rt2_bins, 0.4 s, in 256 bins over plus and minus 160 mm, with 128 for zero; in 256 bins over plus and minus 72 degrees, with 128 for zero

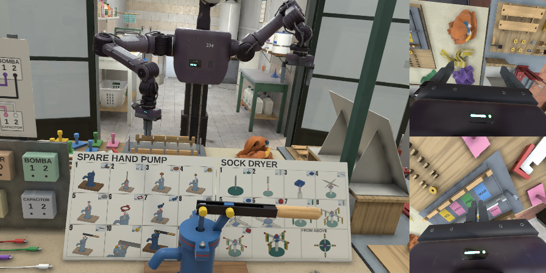R 421 -245 144, -1 0 -100, -49 -87 0, 5. L 401 409 421, 0 0 -100, 0 100 0, 110. Base. Camera 1864 -144 664, -94 10 -34, 8 99 8

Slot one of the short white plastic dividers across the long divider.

0 128 128 128 128 128 128 151 128 128 128 128 128 128 0 128 128 128
